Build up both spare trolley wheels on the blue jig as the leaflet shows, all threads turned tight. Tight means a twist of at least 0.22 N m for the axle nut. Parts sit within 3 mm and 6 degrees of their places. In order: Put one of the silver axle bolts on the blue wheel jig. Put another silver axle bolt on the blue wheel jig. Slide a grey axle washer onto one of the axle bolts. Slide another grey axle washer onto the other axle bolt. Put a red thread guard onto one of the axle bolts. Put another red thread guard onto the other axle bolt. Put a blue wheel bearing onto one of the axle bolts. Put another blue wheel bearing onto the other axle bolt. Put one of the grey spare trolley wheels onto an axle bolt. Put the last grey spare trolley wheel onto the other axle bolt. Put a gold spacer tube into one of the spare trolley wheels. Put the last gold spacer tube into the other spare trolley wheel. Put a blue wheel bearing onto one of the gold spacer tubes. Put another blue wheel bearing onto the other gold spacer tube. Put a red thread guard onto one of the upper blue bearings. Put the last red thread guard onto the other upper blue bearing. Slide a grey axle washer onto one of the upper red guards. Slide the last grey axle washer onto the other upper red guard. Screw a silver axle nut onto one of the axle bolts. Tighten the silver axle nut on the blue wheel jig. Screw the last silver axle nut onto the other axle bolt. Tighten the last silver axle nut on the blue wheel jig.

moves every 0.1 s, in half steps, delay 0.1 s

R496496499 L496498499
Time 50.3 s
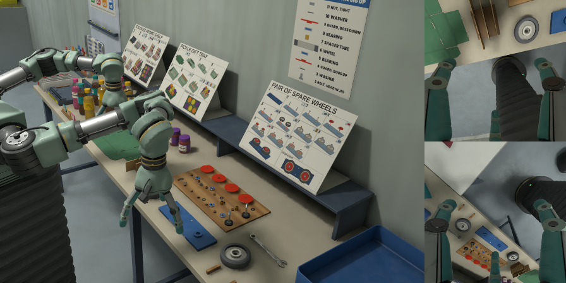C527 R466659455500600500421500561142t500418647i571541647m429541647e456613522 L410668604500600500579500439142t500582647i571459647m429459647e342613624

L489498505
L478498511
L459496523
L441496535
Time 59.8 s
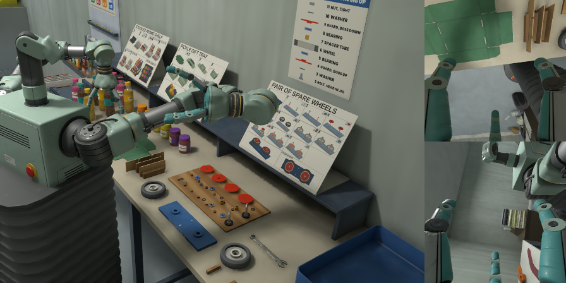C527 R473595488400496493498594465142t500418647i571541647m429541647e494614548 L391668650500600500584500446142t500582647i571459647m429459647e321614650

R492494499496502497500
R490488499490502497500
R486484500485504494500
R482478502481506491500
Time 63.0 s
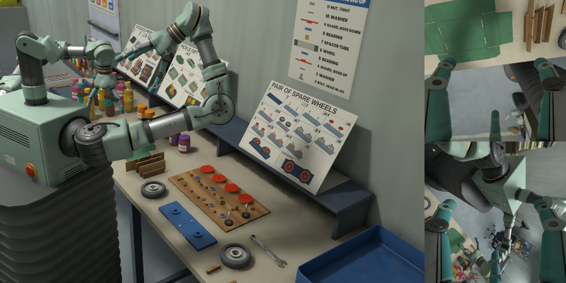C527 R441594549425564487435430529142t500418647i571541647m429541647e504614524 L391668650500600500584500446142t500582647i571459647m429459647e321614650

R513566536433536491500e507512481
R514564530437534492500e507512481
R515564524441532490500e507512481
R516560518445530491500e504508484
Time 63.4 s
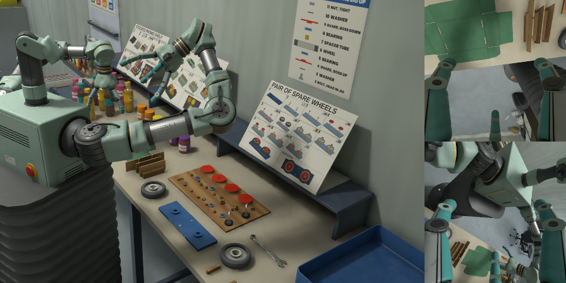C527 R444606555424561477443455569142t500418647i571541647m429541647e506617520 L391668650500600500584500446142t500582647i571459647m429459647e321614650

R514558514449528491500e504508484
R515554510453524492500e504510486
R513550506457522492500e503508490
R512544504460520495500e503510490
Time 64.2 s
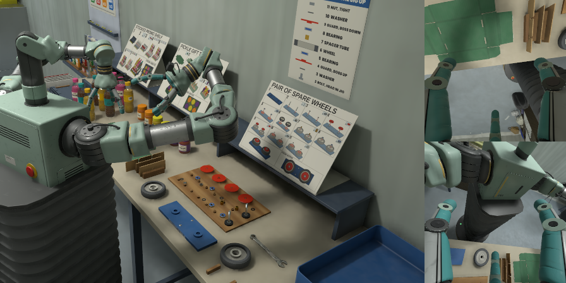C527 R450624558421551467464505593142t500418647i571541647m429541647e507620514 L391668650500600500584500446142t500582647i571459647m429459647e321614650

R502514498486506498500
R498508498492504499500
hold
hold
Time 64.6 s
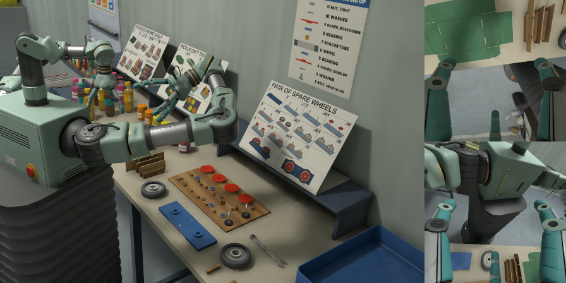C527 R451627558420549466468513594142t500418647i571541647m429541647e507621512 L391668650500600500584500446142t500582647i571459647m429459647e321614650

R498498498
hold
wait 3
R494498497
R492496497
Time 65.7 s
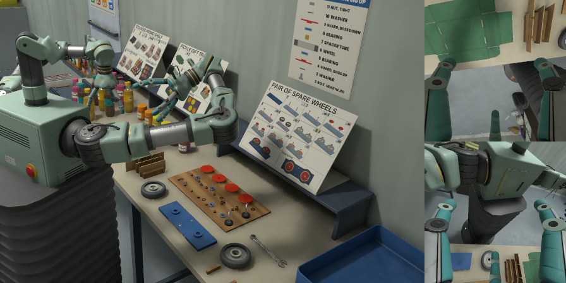C527 R451627558420550466468513594142t500418647i571541647m429541647e507621512 L391668650500600500584500446142t500582647i571459647m429459647e321614650

R518526500507498477500
R532546500510498467500t500504500i496498500m504498500
R540562501511498465500t500503500i497498500m503498500
R550574503511500465500t500503500i496498500m504498500
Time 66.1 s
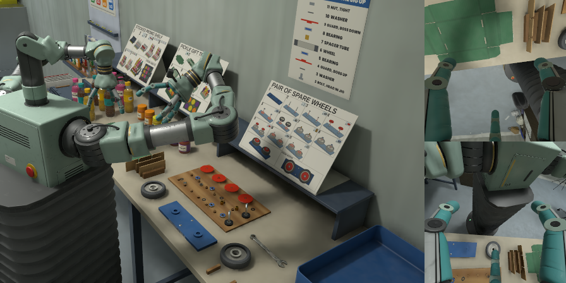C527 R456635559430564468470513594136t500424647i566538647m434538647e507619511 L391668650500600500584500446142t500582647i571459647m429459647e321614650

R554582503510500467500t500503500i497498500m503498500
R558586504510498467500t500503500
R558588504511498465500t500507502i489494502m511494502
R558586504511498465500t500501500i500500499m500500499
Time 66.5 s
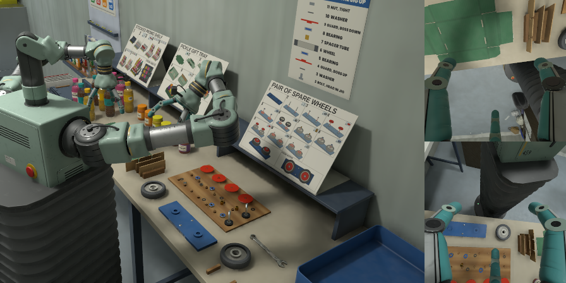C527 R466649560442577472472513595128t500428647i562536647m438536647e508620508 L391668650500600500584500446142t500582647i571459647m429459647e321614650

R558586504511498465500t500507501i490494501m510494501
R558586504511498465500t500497499i505503499m495503499
R558586504511498465500t500497499
R552580503513500465500
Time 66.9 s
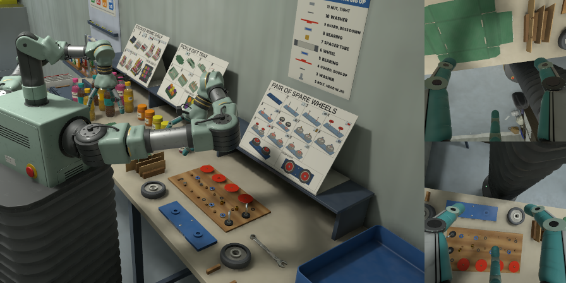C527 R477666561461589477473513595120t500431648i558534648m442534648e508623505 L391668650500600500584500446142t500582647i571459647m429459647e321614650

R548572502513500465500
R536556501510500469500
R528542502507498475500
R514522500
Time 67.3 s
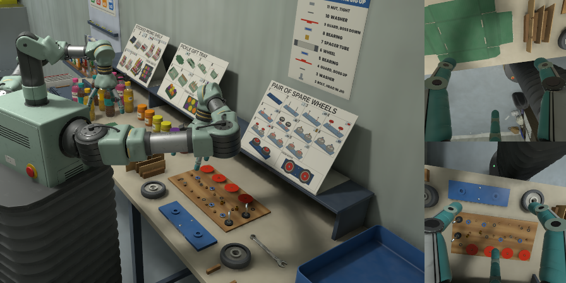C527 R487679561479596483475512596128t500428647i562536647m438536647e509627502 L391668650500600500584500446142t500582647i571459647m429459647e321614650

R504508501503500494500
hold
hold
hold
R512498487502492498500t500510500i494496500m506496500
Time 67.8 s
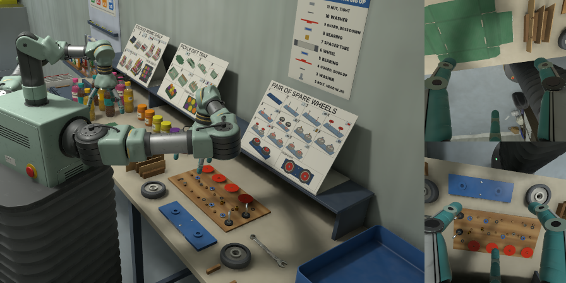C527 R488681562483597484476512596128t500428647i562536647m438536647e509628501 L391668650500600500584500446142t500582647i571459647m429459647e321614650

R528498473507484495500t500514500i491495500m509495500
R550498458509478495500i491495500m509495500
R563498448509476495500i491495500m509495500
R572502443507476495500t500502500i491495500m509495500
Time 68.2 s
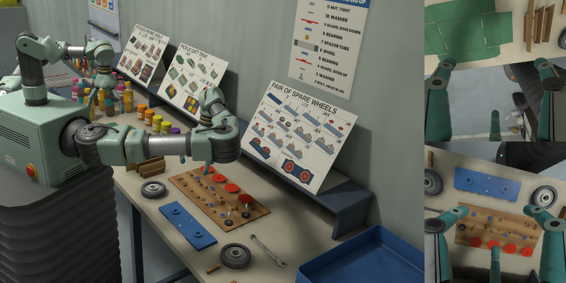C527 R495681557487598487467508594106t500441647i554531647m446531647e508627496 L391668650500600500584500446142t500582647i571459647m429459647e321614650

R572510441507478493500t500503500i491494500m509494500
R566530446509478495500t500505500i491494500m509494500
R557552453509478495500t500508500i490494498m510494498e490516450
R545570462507476495500t500508500i490494494m510494494
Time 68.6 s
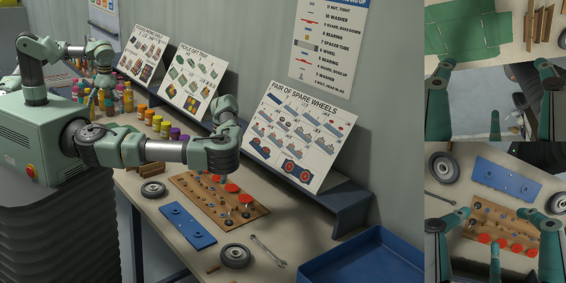C527 R509686546492599491452504588083t500447647i541523647m459523647e506630481 L391668650500600500584500446142t500582647i571459647m429459647e321614650

R538578469507476493500t500508500i489494490m511494490
R532584472509476493500t500511495i489494488m511494488
R530584472509478493500t500512491i490495491m510495491
R528576473509478495500t500511488i491495495m509495495
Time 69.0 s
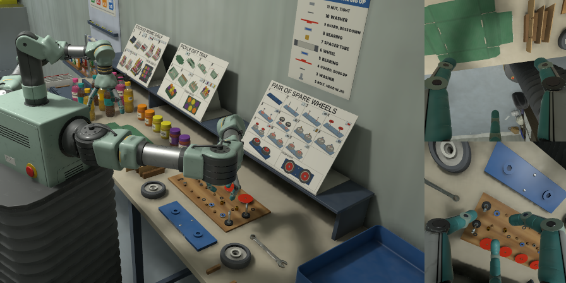C527 R516700541496600494441502581056t500458644i528516635m472516635e505633476 L391668650500600500584500446142t500582647i571459647m429459647e321614650

R523564479509478495500t500512490i492495498m508495498
R518548484509480495500i495497500m505497500
R511532489507484495500t500507498i496497500m504497500
R505514493t500505500i496498500m504498500
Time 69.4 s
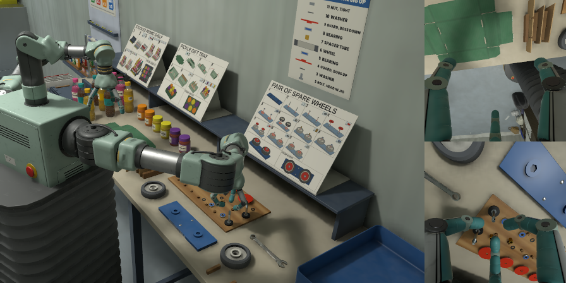C527 R520712538499600499430500571033t500472633i520511633m480511633e503637471 L391668650500600500584500446142t500582647i571459647m429459647e321614650

Rt500504500
Rt500504500
hold
Rt500506498i495497497m505497497
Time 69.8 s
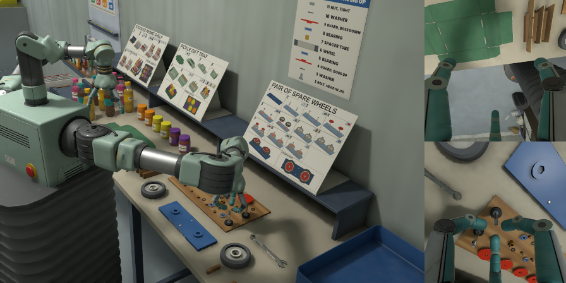C527 R521713537500600500429500570025t500477633i517510632m483510632e503637471 L391668650500600500584500446142t500582647i571459647m429459647e321614650

Rt500503500i500499500m501500500
Rt500503498i495497497m505497497
Rt500500501i502501502m498501502
R498496502t500500501
Ri503502502m497502502
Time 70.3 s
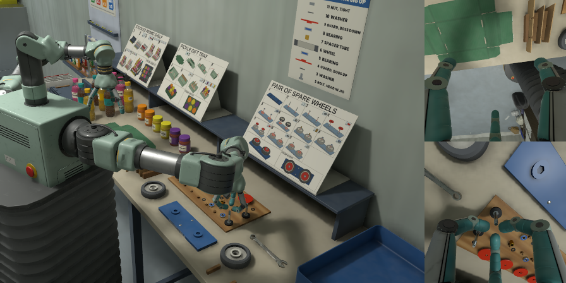C527 R521713537500600500429500570020t500481632i515508632m485509632e503637471 L391668650500600500584500446142t500582647i571459647m429459647e321614650

hold
hold
R496506499
R496514499
R496524499
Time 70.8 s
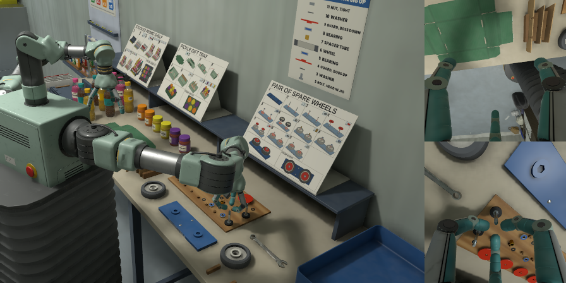C527 R521713538500600500429500570022t500481633i516509633m484510633e503637471 L391668650500600500584500446142t500582647i571459647m429459647e321614650

R496526499
R496528497
R496526497
R498518500
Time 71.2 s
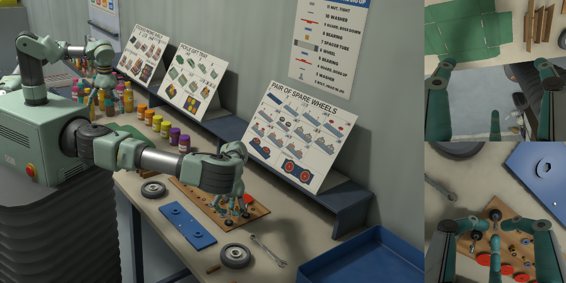C527 R521718537500600500429500570022t500481633i516509633m484510633e504638472 L391668650500600500584500446142t500582647i571459647m429459647e321614650

R498510500
hold
hold
hold
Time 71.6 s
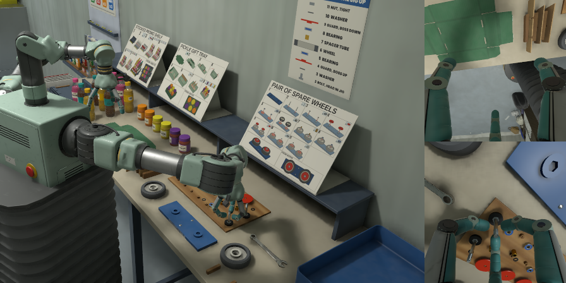C527 R521722537500600500429500571022t500481633i516509633m484510633e504639473 L391668650500600500584500446142t500582647i571459647m429459647e321614650

Rt500505500i496498500m504498500
Rt500506500i495497500m504497500
Rm504497500
Rt500505500i495497500m505497500
Rt500504500i495497500m505497500
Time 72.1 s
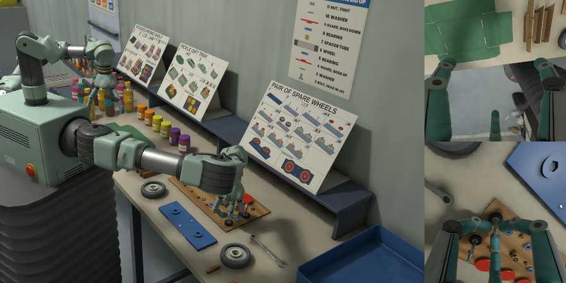C527 R521722537500600500429500570013t500486633i512507633m487507633e504639473 L391668650500600500584500446142t500582647i571459647m429459647e321614650

Rt500505500i495497500m505497500
Rt500505500i495497500m505497500
Rt500502498i497498497m503498497
Rt500504496i492496493m508496493
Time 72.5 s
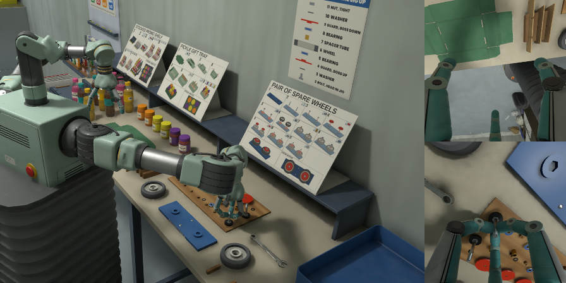C527 R521721537500600500429500570004t500490634i509505634m491505634e504639473 L391668650500600500584500446142t500582647i571459647m429459647e321614650

Rt500508493i488493489m512493489
Rt500509493i488493489m512493489
R496490499t500508494i488493490m512493490
R496482499
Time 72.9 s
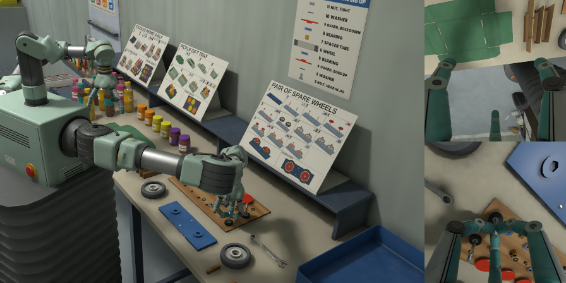C527 R521722537500600500429500570002t500491632i508504632m492504632e504639473 L391668650500600500584500446142t500582647i571459647m429459647e321614650

R498472500
R494468497
R479472487
R459480474
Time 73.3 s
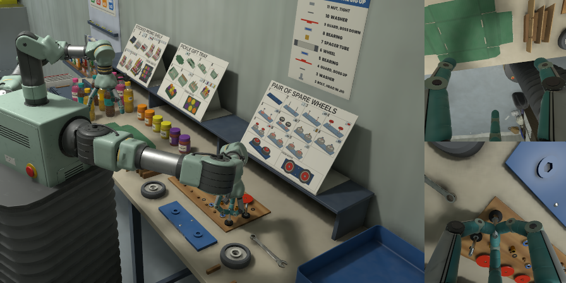C527 R521718537500600500429500570002t500491632i508504632m492504632e504638472 L391668650500600500584500446142t500582647i571459647m429459647e321614650

R435488459
R418492447
R411496442
R411498442
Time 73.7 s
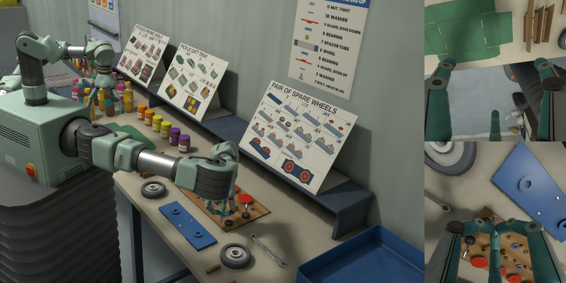C527 R511716531500600500429500570002t500491632i508504632m492504632e500638464 L391668650500600500584500446142t500582647i571459647m429459647e321614650

R420502449
R435504459
R455508472
R472508482
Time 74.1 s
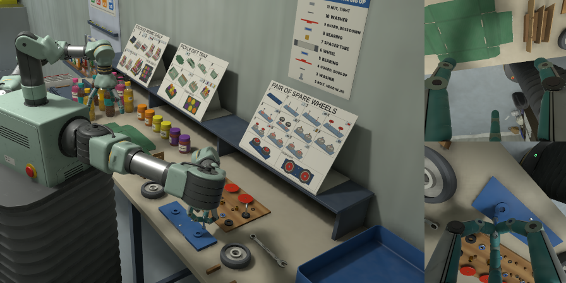C527 R497716522501600500429501571002t500491632i508504632m492504632e495637454 L391667650500600500584500446142t500582647i571459647m429459647e321614650

R487506492
hold
hold
hold
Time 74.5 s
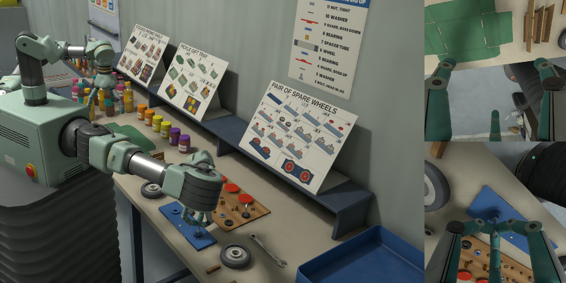C527 R494718520500600500429500570002t500491632i508504632m492504632e494637453 L391668650500600500584500446142t500582647i571459647m429459647e321614650

hold
R496500499
R496502499
R496504499
R496504499
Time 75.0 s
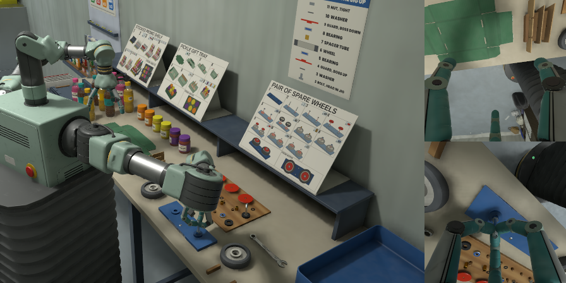C527 R493719520500600500429500571002t500491632i508504632m492504632e494637453 L391668650500600500584500446142t500582647i571459647m429459647e321614650

R496504499
R498504500
R498504500
R498504498
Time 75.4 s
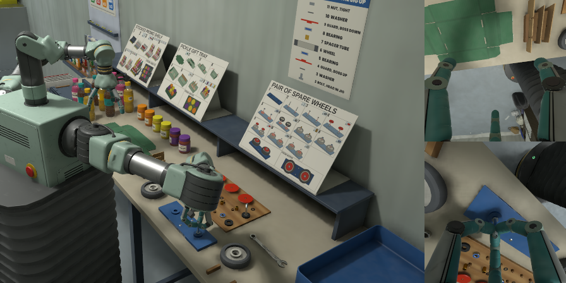C527 R493720520500600500429500570002t500491632i508504632m492504632e495637453 L391668650500600500584500446142t500582647i571459647m429459647e321614650

hold
R498500500
R496500499
hold
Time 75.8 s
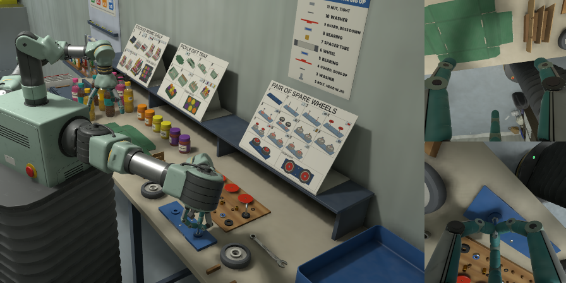C527 R493721520500600500429500570002t500491632i508504632m492504632e495638453 L391668650500600500584500446142t500582647i571459647m429459647e321614650

hold
Rt500506496i491495493m510496493
Rt500502499i497498498m503498498
Rt500499500i501500500m499500500
Rt500498500i502501500m498501500
Rt500497500i503502500m497502500
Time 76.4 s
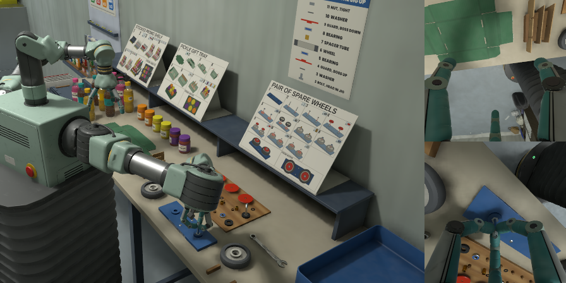C527 R493721520500600500429500570005t500490632i509505633m491505633e495638454 L391668650500600500584500446142t500582647i571459647m429459647e321614650

Rt500496500i504502500m497502500
Rt500492500i507504500m493504500
Rt500494500m495503500
hold
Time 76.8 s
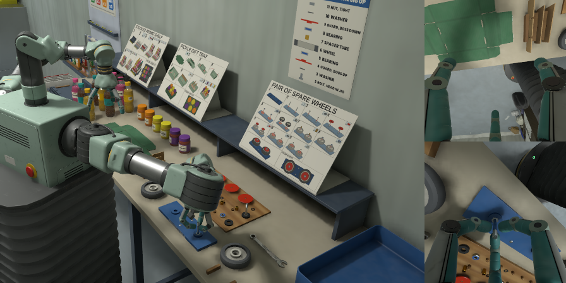C527 R493721520500600500429500571017t500483632i514508632m486508632e495638454 L391668650500600500584500446142t500582647i571459647m429459647e321614650

R498496500i501501500
R498494500
R498484500
R498470500
R498462500
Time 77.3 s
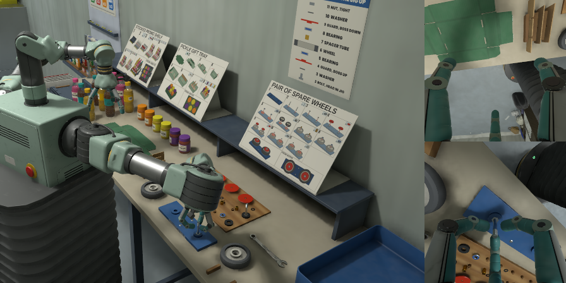C527 R493720520500600500429500570022t500481632i516509633m484509633e495638453 L391668650500600500584500446142t500582647i571459647m429459647e321614650

R500460500
R519464513
R541470528
R570482550
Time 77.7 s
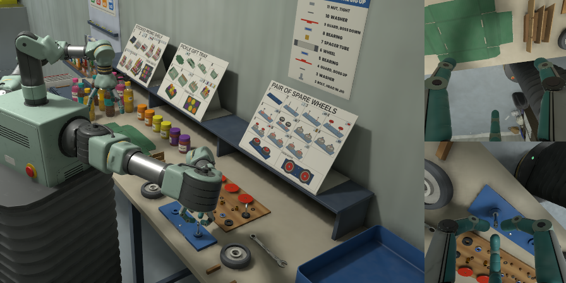C527 R494714520500600500429500570022t500481632i516509633m484509633e494637452 L391668650500600500584500446142t500582647i571459647m429459647e321614650

R592492565
R603498572
R605500572e541498588 Le502502500
R603500572
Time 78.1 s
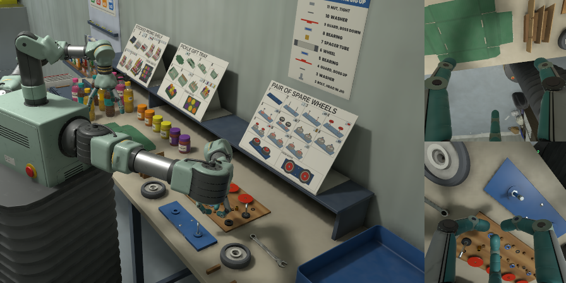C527 R510712531500600500429500570022t500481632i516509633m484509633e500638463 L391668650500600500584500446142t500582647i571459647m429459647e321614650

R604498570
R591500562
R574500550
R552500537
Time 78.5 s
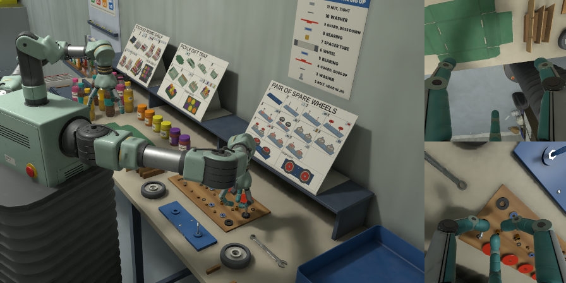C527 R529713543499600499429500570022t500481632i516509633m484509633e506637479 L391668650500600500584500446142t500582647i571459647m429459647e321614650

R533498525502500498500
R517498512
hold
hold
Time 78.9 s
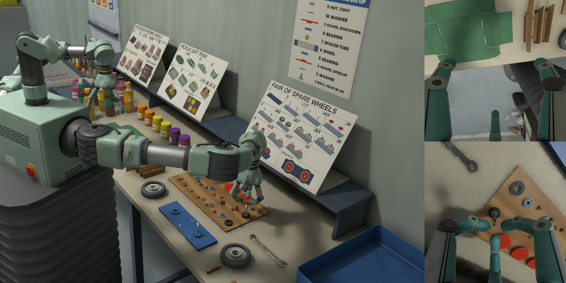C527 R537713549500600500429500570022t500481632i516509633m484509633e508637486 L391668650500600500584500446142t500582647i571459647m429459647e321614650

R496496499
hold
hold
R498504500
R498514500
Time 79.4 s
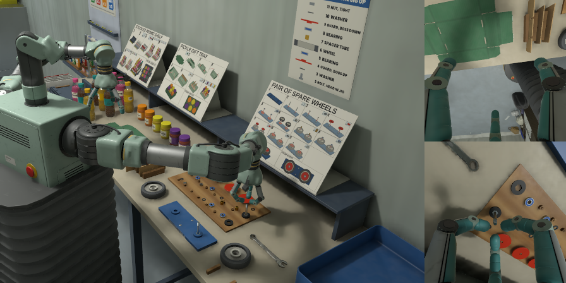C527 R537713549500600500429500570022t500481632i516509633m484509633e508637486 L391668650500600500584500446142t500582647i571459647m429459647e321614650

R498522500498500500500
R496526499
R496528499
R496526497
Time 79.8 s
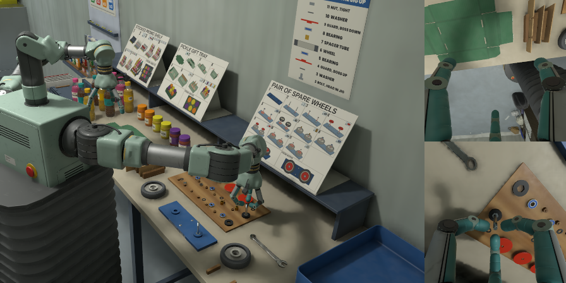C527 R537718549500600499429500570022t500481632i516509633m484509633e508639487 L391668650500600500584500446142t500582647i571459647m429459647e321614650

R498518498
R498508498
R496502499
R496498499
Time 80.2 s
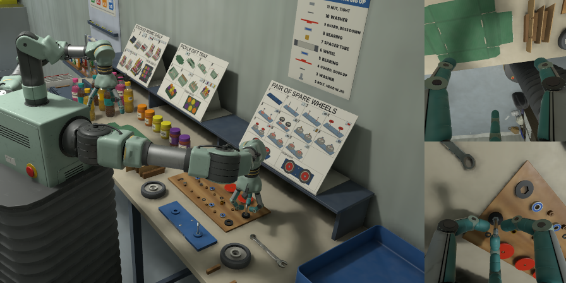C527 R537721549500600500429500570022t500481632i516509633m484509633e508640488 L391668650500600500584500446142t500582647i571459647m429459647e321614650

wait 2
Rt500505500i496498500m504498500
hold
Rt500505500i496498500m504498500
Rt500504500i496497500m505498500
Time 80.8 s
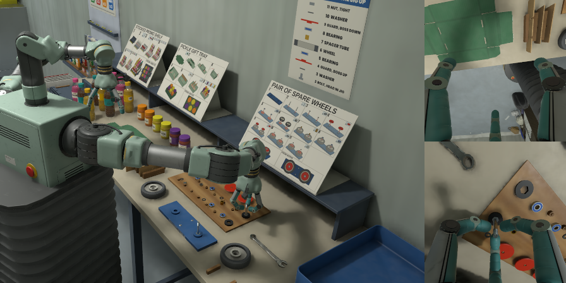C527 R537722549500600500429500570016t500485632i514508633m486508633e508640488 L391668650500600500584500446142t500582647i571459647m429459647e321614650

Rt500504500i496497500m504498500
Rt500504500i496497500m504497500
Rt500504501i495498500m504497500
Rt500499500i499500499m501499499
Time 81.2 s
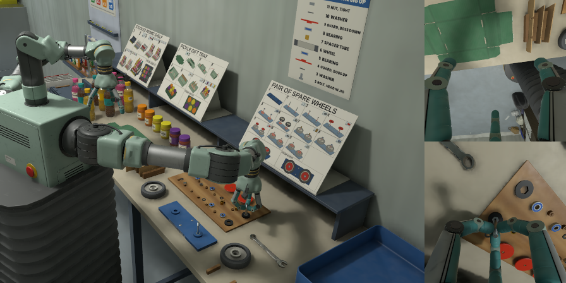C527 R537722549500600500429500570006t500489632i510505633m491506633e508640488 L391668650500600500584500446142t500582647i571459647m429459647e321614650

Rt500503497i495497495m505497495
Rt500506494i490495491m510495491
Rt500509493i488493490m512494490
Rt500508495i489494492m511494492
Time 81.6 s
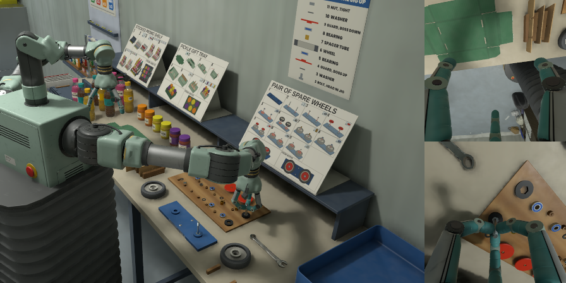C527 R537722549500600500429500570003t500491631i508505631m492504632e508641488 L391668650500600500584500446142t500582647i571459647m429459647e321614650

R496492499
R496486499
R498478500
R498468500m511494491
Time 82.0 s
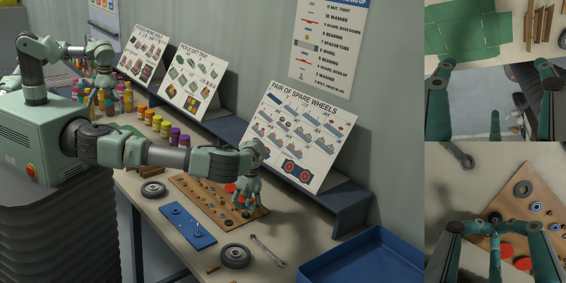C527 R537721549500600500429500570003t500491631i508505632m492505632e508640488 L391668650500600500584500446142t500582647i571459647m429459647e321614650

R486468500
R462474499
R434484499
R409490500
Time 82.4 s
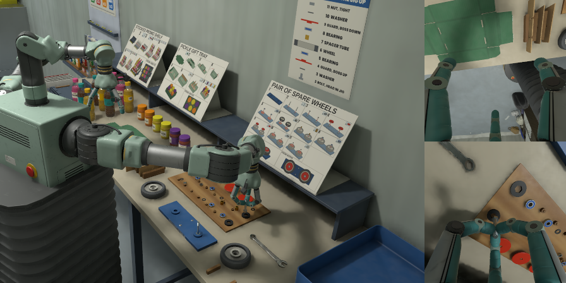C527 R535717549500600500429500570003t500491631i508505632m492505632e508639486 L391668650500600500584500446142t500582647i571459647m429459647e321614650

R393494502
R385496501e499496492
R383496503
R383496501
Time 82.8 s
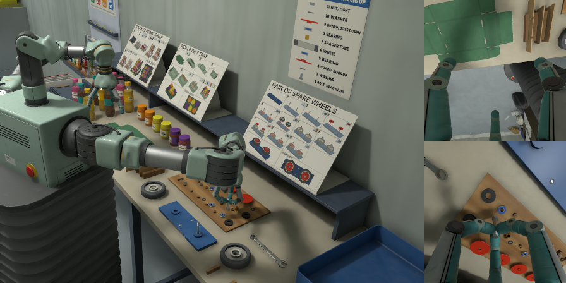C527 R517716549500600500429501570003t500491631i508505632m492505632e507638482 L391668650500600500584500446142t500582647i571459647m429459647e321614650

R383498501
R383498501
R383498501
R385496501
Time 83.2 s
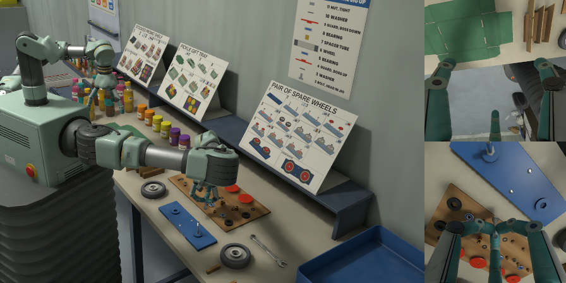C527 R496716550501600500429501570003t500491631i508505632m492505632e507639483 L391668650500600500584500446142t500582647i571459647m429459647e321614650

R395500502
R411502500
R433506501e507506539
R456510500
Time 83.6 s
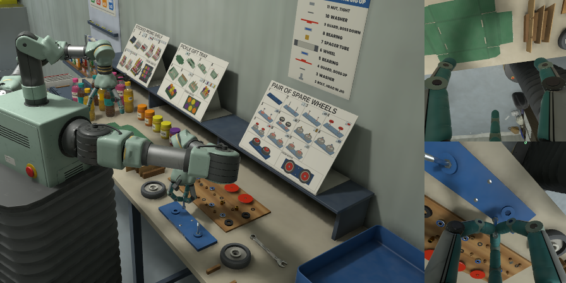C527 R477716550501600500429501570003t500491631i508505632m492505632e508641489 L391668650500600500584500446142t500582647i571459647m429459647e321614650

R476508499
R488504498
hold
hold
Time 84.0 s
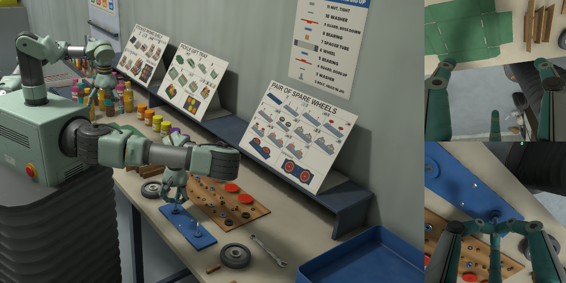C527 R472718550500600499429500570003t500491631i508505632m492505632e508642493 L391668650500600500584500446142t500582647i571459647m429459647e321614650

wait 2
R498500498
R498502498
R498506498
R498506500i490493492
